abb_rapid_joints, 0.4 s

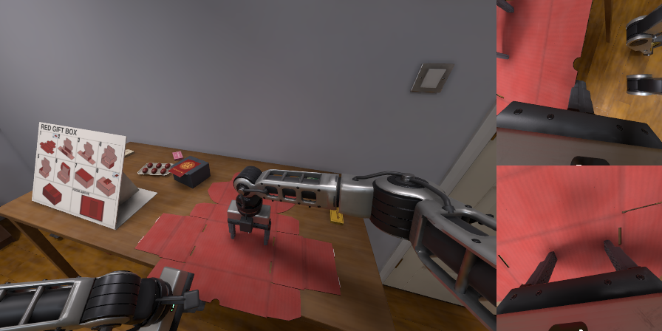R joints 77 11 -95 71 -100 79 77, 486 -21 15, 0 0 -100, -26 -97 0, 90. L joints 58 57 -97 131 -142 49 -23, 322 102 0, 28 -43 -86, -88 24 -41, 0. Torso joints 379. Base. Head -2 32. Camera 126 -4 494, 85 -3 -53, -4 -100 0
T_ROB_R: MoveAbsJ [76.6,10.8,-95.2,70.8,-100.1,78.7,76.5], vmax, fine, tool0;
T_ROB_R: g_MoveTo 89.8;
T_ROB_L: MoveAbsJ [57.5,57.1,-97.2,130.9,-141.6,49.1,-23.0], vmax, fine, tool0;
T_ROB_L: g_MoveTo 0.0;
Set_torso [379.3];
Set_base [0.0,0.0,0.0];
Set_head [-2.2,32.2];

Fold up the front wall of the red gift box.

T_ROB_R: MoveAbsJ [75.2,9.4,-96.3,68.1,-100.7,77.9,75.7], vmax, fine, tool0;
T_ROB_R: g_MoveTo 90.0;
T_ROB_L: MoveAbsJ [64.9,54.4,-95.2,133.2,-134.2,57.7,-21.1], vmax, fine, tool0;
Set_base [0.1,0.0,0.0];
